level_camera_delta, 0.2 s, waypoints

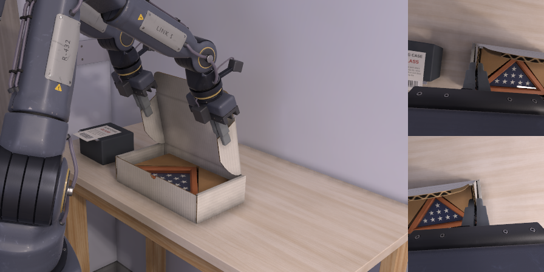R 55 418 1123, 30 91 28, 67 1 -74, 2. L -139 420 1318, 28 91 30, 73 0 -68, 2. Base. Camera 598, 1 35 94, 100 -2 0

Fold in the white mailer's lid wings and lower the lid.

R488510490512500489498 L489511488511499488498 B500500500
